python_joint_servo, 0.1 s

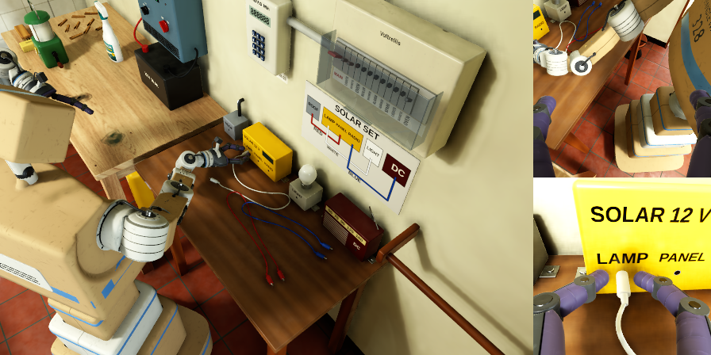R joints 54 -12 -78 19 46 -56 153, 653 -228 42, 78 -57 -28, -59 -81 0, 23, tips 0 -21 145, 0 19 146. L joints 157 59 -137 124 -16 51 -166, 295 151 347, -9 -80 -59, -99 2 13, 126, tips 0 75 146, 0 -74 147. Torso joints 455. Base. Camera -344 -720 1140, 62 25 -75, 38 -93 0
right.servo_j([0.942, -0.214, -1.365, 0.340, 0.801, -0.976, 2.670])
right.gripper.move(0.023)
right.move_thumb(0.000, -0.021, 0.145)
right.move_index(0.000, 0.019, 0.146)
left.servo_j([2.741, 1.027, -2.397, 2.158, -0.274, 0.894, -2.890])
left.gripper.move(0.126)
left.move_thumb(0.000, 0.075, 0.146)
left.move_index(0.000, -0.074, 0.147)
torso.move(0.455)
base.move(0.000, 0.000, 0.000)

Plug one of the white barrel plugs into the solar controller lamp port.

right.servo_j([0.944, -0.211, -1.359, 0.351, 0.811, -0.977, 2.655])
right.gripper.move(0.038)
right.move_thumb(0.000, -0.031, 0.147)
right.move_index(0.000, 0.022, 0.146)
left.servo_j([2.743, 1.030, -2.398, 2.161, -0.275, 0.894, -2.891])
